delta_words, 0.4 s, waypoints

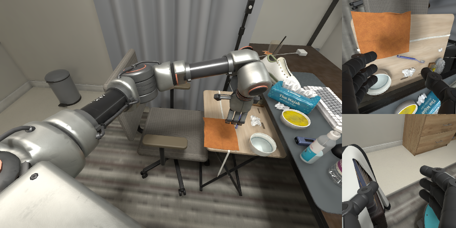R 285 641 -376, -56 41 -72, -82 -14 56, 70, tips 0 -45 145, 23 43 146, 0 43 146, -23 43 146. L 265 463 483, 12 91 40, 20 -42 88, 74, tips 0 47 145, 23 -45 147, 0 -45 147, -23 -45 147. Base. Head 28 45. Camera 1313, 0 71 71, 100 0 0

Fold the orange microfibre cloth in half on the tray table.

R near 1 tipaway 0 open 1t500500500i500500500m500500500r500500500 L right 46 up 1 near 20 tipaway 1 cw 3t500500500i500500500m500500500r500499500 B495512529 E499500
